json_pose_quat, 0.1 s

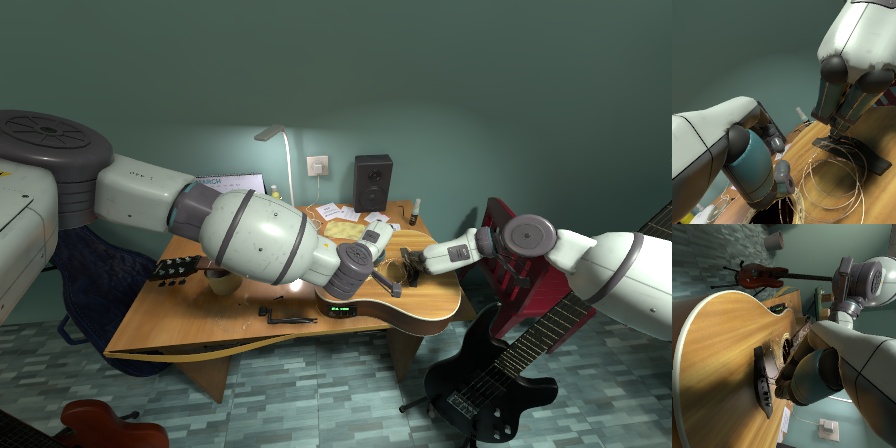R 648 -272 135, 69 17 -71, -25 97 0, 0, tips 21 50 154, 27 63 155, 9 56 78. L 695 -183 129, 43 -26 -87, -75 44 -50, 4, tips 24 -41 133, 27 -76 135, 9 -55 92. Base. Head -6 40. Camera 226 -8 634, 76 -8 -64, -10 -99 0
{"right": {"position": [0.648, -0.272, 0.135], "rotation": [0.381, -0.115, 0.916, 0.047], "gripper": 0.000, "thumb": [0.021, 0.050, 0.154], "index": [0.027, 0.063, 0.155], "middle": [0.009, 0.056, 0.078]}, "left": {"position": [0.695, -0.183, 0.129], "rotation": [0.128, -0.481, 0.837, -0.226], "gripper": 0.004, "thumb": [0.024, -0.041, 0.133], "index": [0.027, -0.076, 0.135], "middle": [0.009, -0.055, 0.092]}, "base": [0.000, 0.000, 0.000], "head": [-0.100, 0.700]}

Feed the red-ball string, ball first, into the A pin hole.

{"right": {"position": [0.649, -0.273, 0.131], "thumb": [0.023, 0.069, 0.148], "index": [0.028, 0.048, 0.149], "middle": [0.009, 0.055, 0.079]}, "left": {"rotation": [0.127, -0.482, 0.837, -0.226], "thumb": [0.024, -0.042, 0.134], "index": [0.026, -0.076, 0.135]}, "head": [-0.101, 0.700]}
